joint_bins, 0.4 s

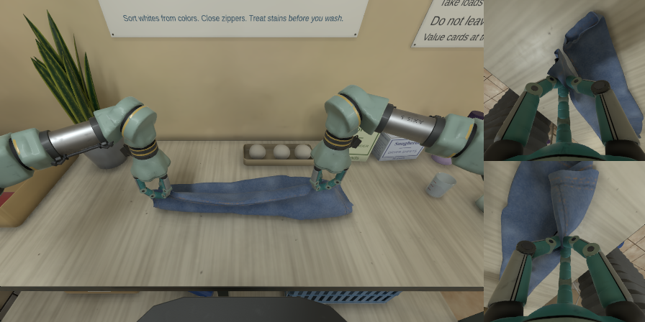R joints 88 41 -88 99 -127 111 19, 515 -217 991, 0 0 -100, -100 -4 0, 0, tips 0 -13 146, 6 -1 147, -3 4 146. L joints 83 43 -84 100 -131 112 19, 507 228 969, 0 0 -100, 100 -2 0, 0, tips 0 11 146, 6 -5 146, -4 -4 147. Torso joints 408. Base. Head 0 42. Camera 111 0 1450, 74 0 -67, 0 -100 0

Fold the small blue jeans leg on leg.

129 116 125 100 131 129 118 77 128 128 128 128 128 128 128 128 128 126 124 126 113 130 126 121 75 128 128 128 128 128 128 128 128 128 128 128 128 128 128 128
